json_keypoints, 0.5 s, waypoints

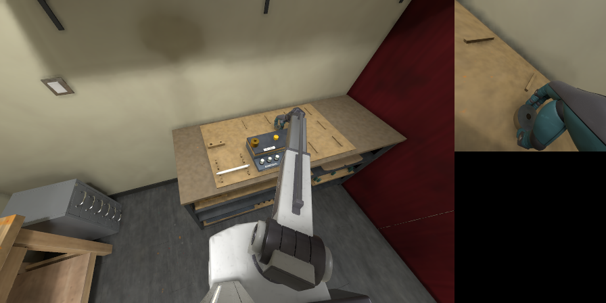R 831 -300 850, -1 0 -100, 98 19 -1, 45, tips 15 17 122, 24 77 123, 6 77 123, -8 31 78, -19 32 70. Base. Camera 28 163 1658, 60 -6 -80, -9 -100 0
{"arm": {"points": [832.4, -299.8, 970.5, 799.3, -305.7, 850.8, 862.9, -293.4, 850.2], "thumb": [15.0, 16.9, 122.0], "index": [23.8, 76.6, 122.9], "middle": [6.2, 76.9, 123.0], "ring": [-8.4, 31.1, 77.8], "little": [-18.7, 32.3, 70.4]}, "base": [0.0, 0.0, 0.000]}

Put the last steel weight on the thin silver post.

{"arm": {"points": [832.1, -300.0, 970.6, 807.6, -304.2, 850.8, 854.1, -295.2, 850.3], "thumb": [16.0, 29.1, 119.8], "index": [22.7, 68.1, 122.4], "middle": [6.3, 67.0, 121.0], "ring": [-8.4, 30.1, 73.8], "little": [-16.7, 31.2, 66.4]}, "base": [0.0, 0.1, 0.000]}
